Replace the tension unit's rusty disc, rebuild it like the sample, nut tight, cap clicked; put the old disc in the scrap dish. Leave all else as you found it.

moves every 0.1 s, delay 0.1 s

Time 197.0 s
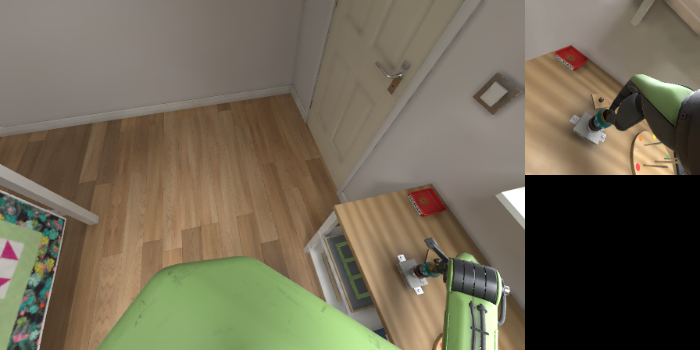C559 R626661272501600501595499530000t515539622i516561624m507545563r490543556e578623194

R508520497
hold
hold
R507514497498501502500t508542472i511453470m500500499r500500499
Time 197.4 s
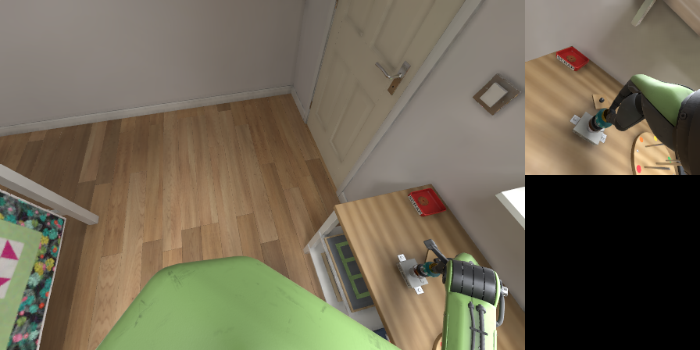C559 R627662272501600502595498531000t514539622i516561624m507545563r490543556e578623195

R506509498498503502500t506536479i509458477r500501498
R505503500t505530485i507463483m500501498
R503499501t503521491i504474490
R502500500499501501500t501509497i501492497m500500501r500499501
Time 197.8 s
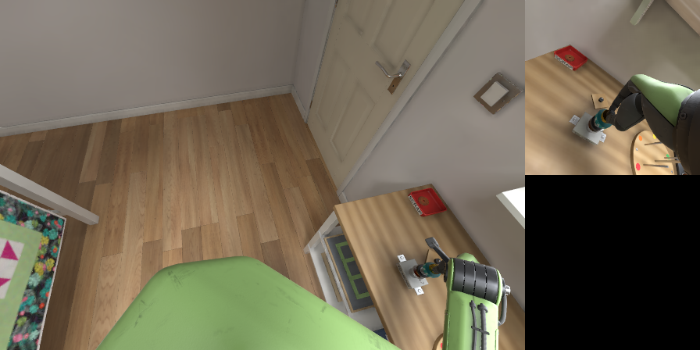C559 R626661271500600501596500529000t514538623i516560624m507545562r490544555e577623194

Rt501502499i499503499
Rt502501499i499505499
R500501500500500500500t501500499i499505500
R501501500
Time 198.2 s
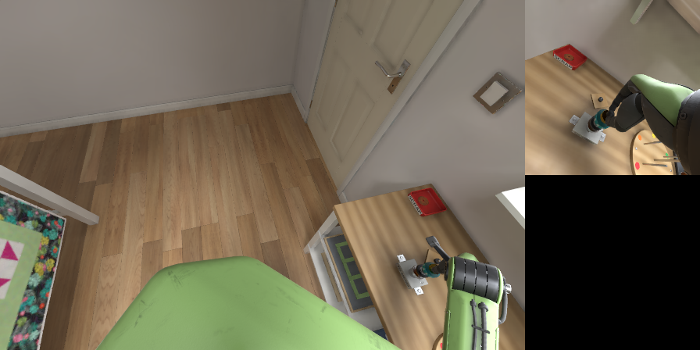C559 R625661271499600500596501528004t514535623i516562624m507545563r490543556e577623195

Rt500501499i499501500
R500498500500501500500i500498500
R500494500i500496500
R500490501500502500500t500502499
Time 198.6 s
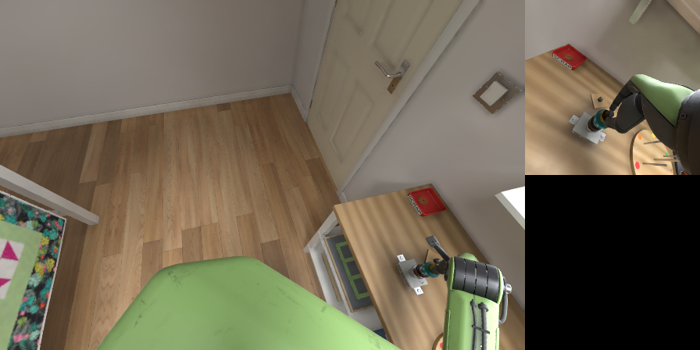C559 R625660271499600500596501528005t514534623i516563624m507545563r490543556e576623195

R500488501500503500500
R500486500500503500500t500502499i500497499
R500487500500503500500
R500493500500502500500t501503499i501497499
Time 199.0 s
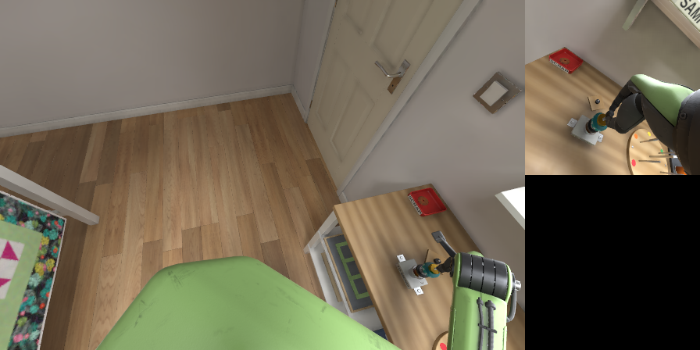C559 R625655272500600500597500524003t514535622i516561624m507545563r490543556e578622196

Rt501504498i501497499
Rt501505498
Rt501505498i500496499
Rt501505498
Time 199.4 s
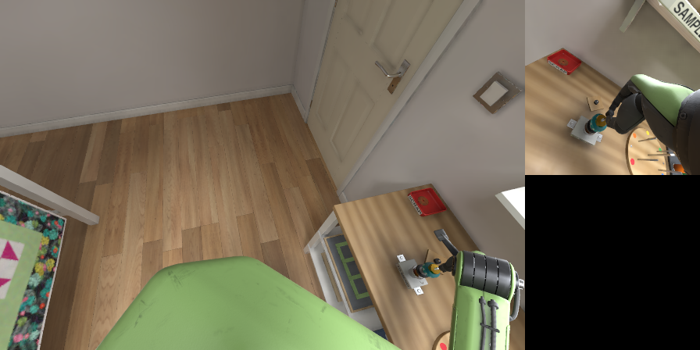C559 R625654272500600500597500522002t515536621i516561624m507545563r490543556e579622196

R499499500t501506498
Ri501495499
R500500500i501494498
Rt501498502i500499500m499498511r500497510
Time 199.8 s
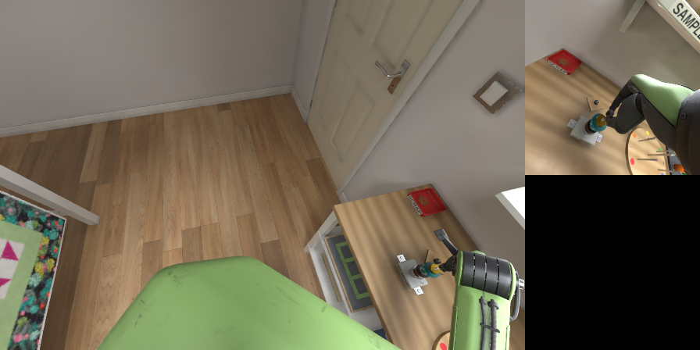C559 R625653272500600500597500522002t515537621i516562625m507545563r490543556e579622196

Rm500498510r500498509
Rt500498502m500499506r500499506
Rt499500501m500501499r500501499
Ri500498500
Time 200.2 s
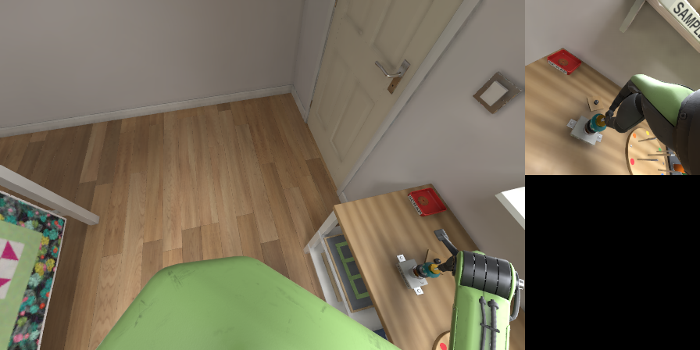C559 R625653272500600500597500522003t516534623i516562625m507543571r490541564e579622196

Rt500501500i500498500r500500498
Rm500500499
Rt500502500i500497500r500500499
R499505499500499500500m500500499
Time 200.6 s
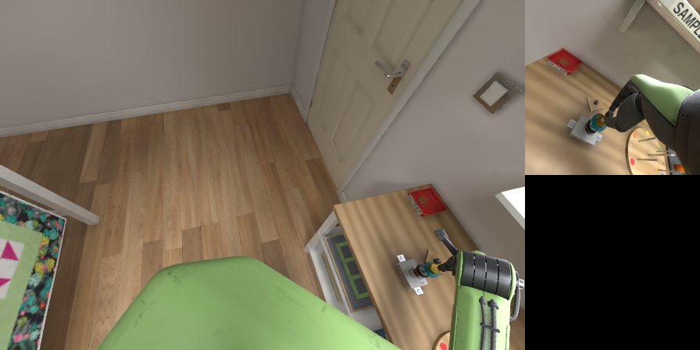C559 R625653272500600500597500522003t515534624i516561625m506544569r490541561e579622196

R499510499500497500500
R499510499500496500500t500504499i500496499
R499508500
R500504500500499500500
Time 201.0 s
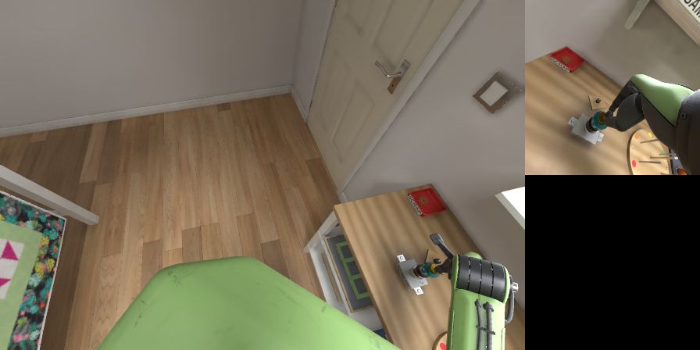C559 R625657271500600500596500526003t515534624i516560625m506544568r490541561e577622195

R500501500
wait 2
R500501500
hold
R500502500
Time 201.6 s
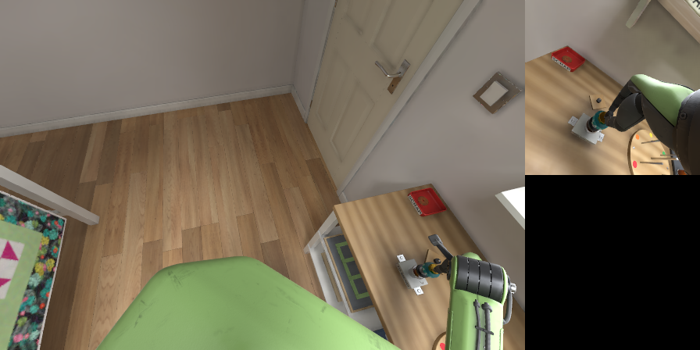C559 R625658271500600500596500527002t515535624i516560625m506544568r490541561e577623195

R500503501500499500500
R500503501
R500503500500499500500
R500503499
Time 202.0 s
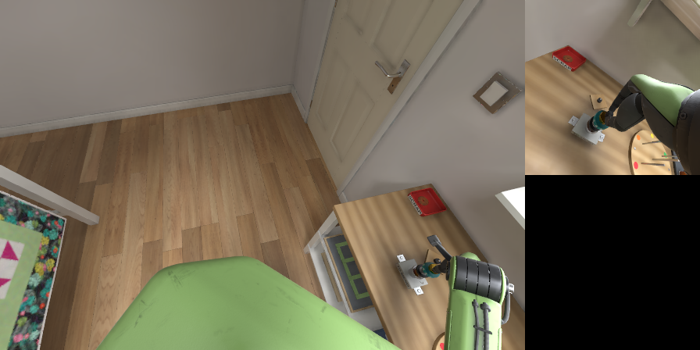C559 R625659271500600500596500528002t515535624i516560625m506544568r490541561e577623195

R500503500500499500500
R500502500
hold
hold
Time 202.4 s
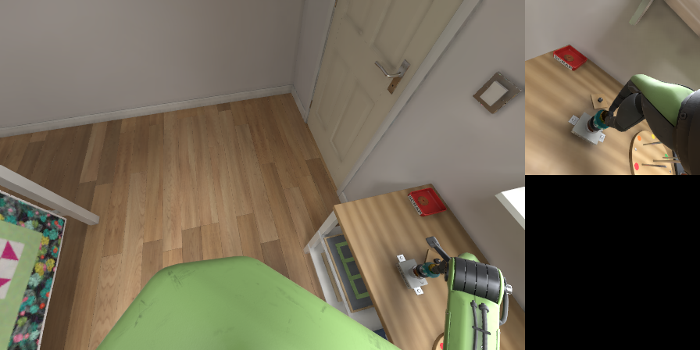C559 R625660271500600500596500529002t515535624i516560625m506544568r490541561e576623194

Rt500502499i500497499
Rt500501500i500499500
Rt500499500i500501500
Rt500498500i500502500
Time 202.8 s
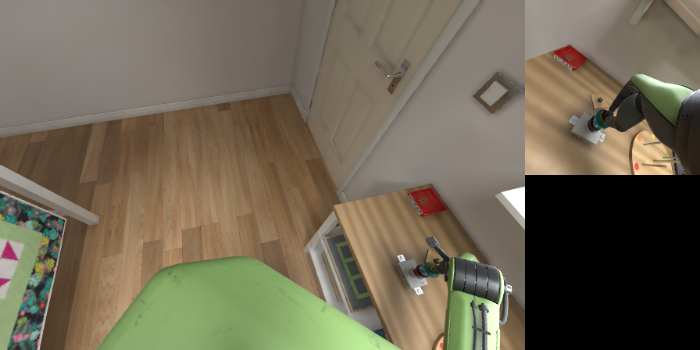C559 R625660271500600500596500529003t515534624i516560625m506544568r490541561e576623194

Rt500497500i500504500
Rt500495500i499505500
Rt500490500i499510500m500500502r500499502
Rt500491500m500499503r500499504
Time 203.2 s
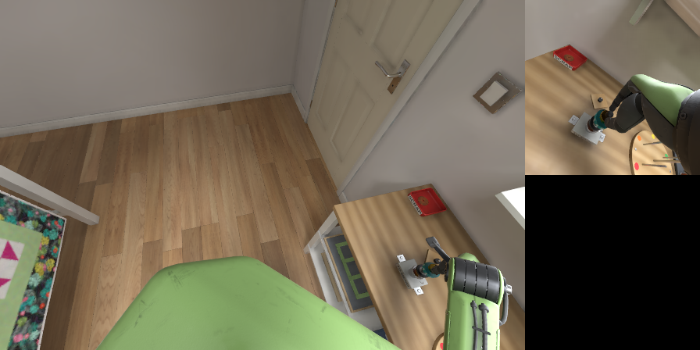C559 R625660271500600500596500529008t515531624i515564625m506544568r490541561e576623194

Rt500493500i500506500m500500505
Rm500499503r500500503
Rm500500502
Rm500500502
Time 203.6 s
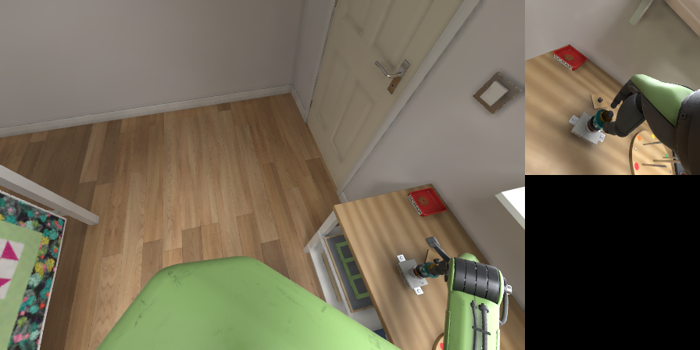C559 R625660271500600500596500529020t515522624i515572625m507543573r490540565e576623194

Rr500500501
R499497500500501500500
R499494500
R500490501500502500500
R500488502500503500500
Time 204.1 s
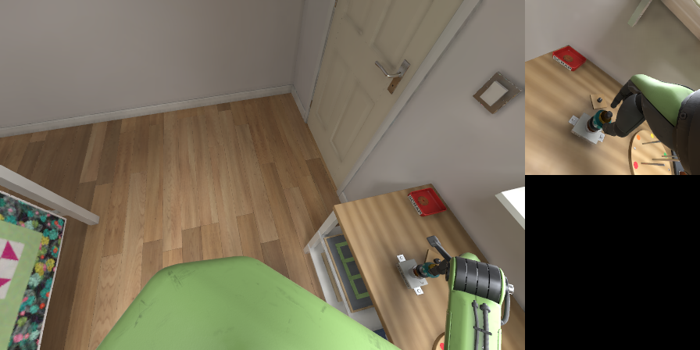C559 R625658271500600500596500528021t515522624i515572625m507543574r490540566e577623194

R500488502500503500500
R500490500
R500494500500501500500
R500498500
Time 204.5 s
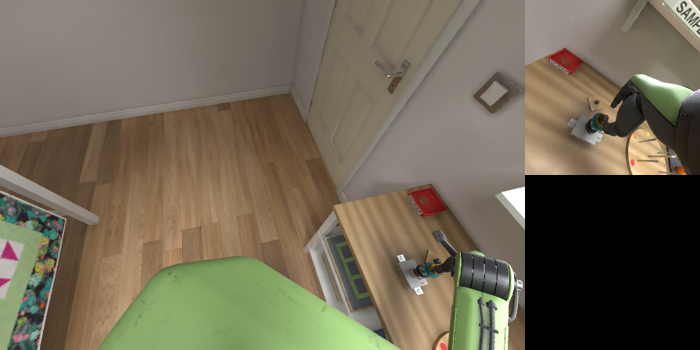C559 R625654271500600500597500524021t515522624i515572625m507543574r490540566e578622196

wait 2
Rt500499501i500502501
Rt500492502i501510502m499501512
Rt500480502i504521502m498515535
Rt501472499i507527498m497543547
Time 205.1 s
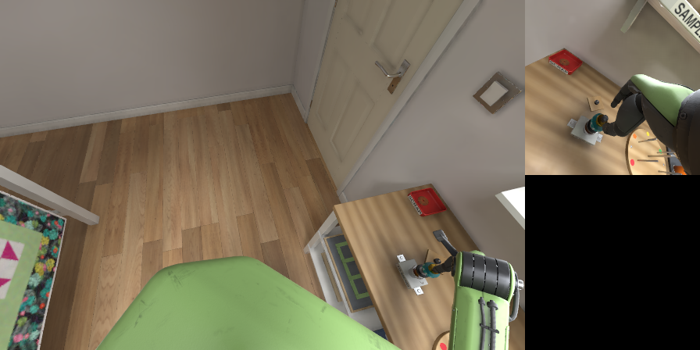C559 R625654272500600500597500524025t514520625i515576627m506543577r490540566e578622196

Rt501474497i506522497m499558538
Ri505513497m502546517
Rm503528503
hold
